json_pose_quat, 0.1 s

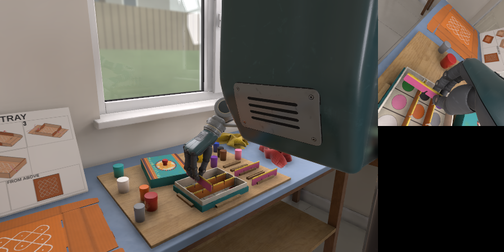R 418 -89 78, 1 8 -100, 3 100 8, 0, tips 16 41 125, 24 54 125, 7 54 125, -10 41 58, -22 41 52. Base. Camera -124 330 422, 78 -56 -26, -58 -81 -1
{"arm": {"position": [0.418, -0.089, 0.078], "rotation": [0.002, 0.017, 0.999, 0.039], "gripper": 0.000, "thumb": [0.016, 0.041, 0.125], "index": [0.024, 0.054, 0.125], "middle": [0.007, 0.054, 0.125], "ring": [-0.010, 0.041, 0.058], "little": [-0.022, 0.041, 0.052]}, "base": [0.000, 0.000, 0.000]}

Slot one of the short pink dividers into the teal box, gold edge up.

{"arm": {"position": [0.417, -0.089, 0.079], "rotation": [-0.004, -0.009, 0.999, 0.032], "thumb": [0.016, 0.050, 0.122], "index": [0.023, 0.050, 0.124], "middle": [0.006, 0.049, 0.123], "ring": [-0.011, 0.042, 0.058], "little": [-0.021, 0.041, 0.052]}}
